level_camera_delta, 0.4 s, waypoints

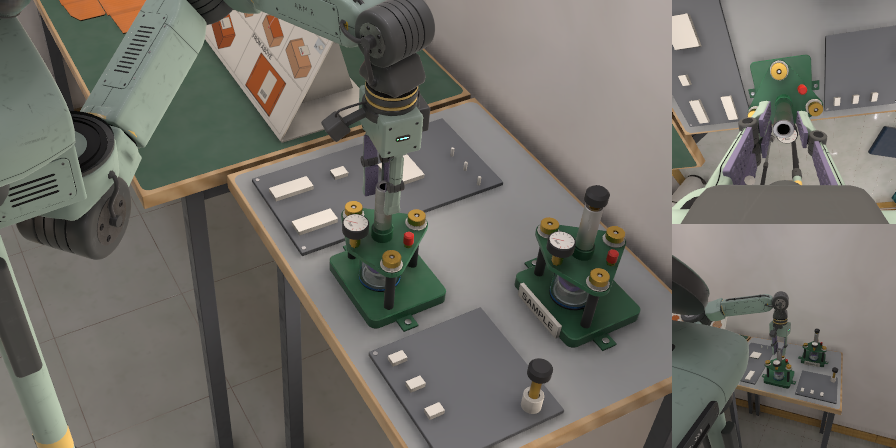R 73 830 927, 0 100 0, 33 0 -94, 32. Base. Camera 1005, 1 69 72, 100 -1 0

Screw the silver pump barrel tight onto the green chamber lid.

R501500500500399500500
